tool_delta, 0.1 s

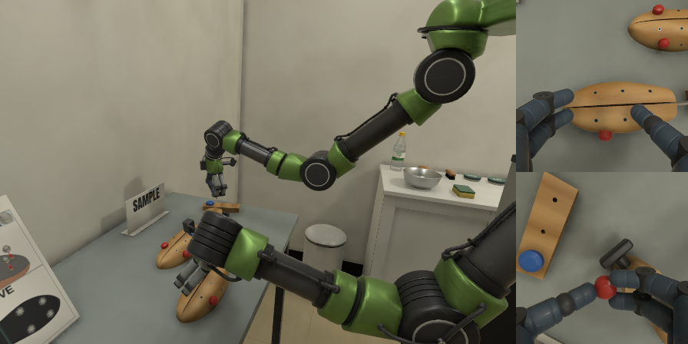R -128 450 1061, 9 99 -10, 49 -13 -86, 10, tips 0 -13 128, 12 15 130, -12 13 129. L -113 448 605, -42 83 37, 50 -13 86, 59, tips 0 39 145, 12 -37 146, -12 -37 146. Base. Camera 543, 2 32 95, 100 -5 0

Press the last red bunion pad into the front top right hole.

R439533490496502481490t500507496i500492496m500496498 L455487469497525502501t500500500i500500500m500500500 B500500500
